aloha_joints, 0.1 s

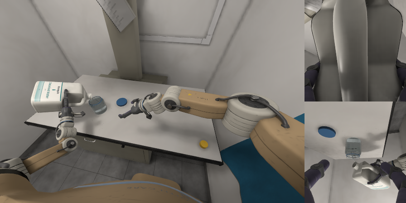R joints 79 -12 -99 66 -27 -9 -2, 423 229 1029, 24 75 -62, -95 31 0, 92, tips 0 -55 146, 0 54 147. L joints -1 42 -30 67 64 1 33, 439 632 1022, 82 53 24, -2 44 -90, 111, tips 0 68 145, 0 -60 148. Torso joints 603. Camera 95 20 1473, 67 13 -73, 19 -98 0
[-0.015, 0.730, -0.529, 1.174, 1.110, 0.014, 0.578, 0.88, 0.000, 0.068, 0.145, 0.000, -0.060, 0.148, 1.379, -0.207, -1.727, 1.154, -0.467, -0.161, -0.040, 0.73, 0.000, -0.055, 0.146, 0.000, 0.054, 0.147, 0.603]

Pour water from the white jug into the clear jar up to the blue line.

[-0.013, 0.728, -0.532, 1.180, 1.121, 0.010, 0.557, 0.76, 0.000, 0.024, 0.147, 0.000, 0.002, 0.135, 1.379, -0.206, -1.727, 1.155, -0.466, -0.162, -0.040, 0.73, 0.000, -0.055, 0.146, 0.000, 0.054, 0.146, 0.603]
